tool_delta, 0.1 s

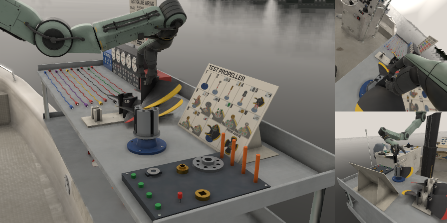R -62 308 1220, -1 100 5, -45 -5 89, 60, tips 22 48 147, 29 71 148, 5 184 122, -16 74 146. Base. Camera 1466, 0 33 94, 100 -1 0

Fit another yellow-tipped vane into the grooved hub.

R501499518502500500485t500535482i497480491m500500501r501491497 B500500500
